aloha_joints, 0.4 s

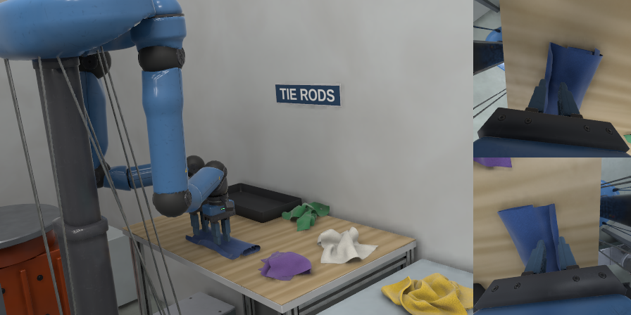R joints -34 -12 106 0 -94 -54, 312 -58 909, 0 0 -100, -100 2 0, 26. L joints -33 -12 107 0 -95 -58, 313 66 911, 0 0 -100, 100 -2 0, 26. Torso joints 845. Base. Camera -632 -1452 1544, 58 78 -22, 79 -61 -9
[-0.574, -0.217, 1.865, -0.004, -1.650, -1.012, 0.28, -0.602, -0.211, 1.854, -0.006, -1.642, -0.947, 0.28, 0.845, 0.000, 0.000, 0.000]

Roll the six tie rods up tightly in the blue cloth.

[-0.592, -0.232, 1.817, -0.004, -1.589, -0.995, 0.23, -0.618, -0.225, 1.808, -0.005, -1.583, -0.930, 0.24, 0.845, 0.000, 0.000, 0.000]
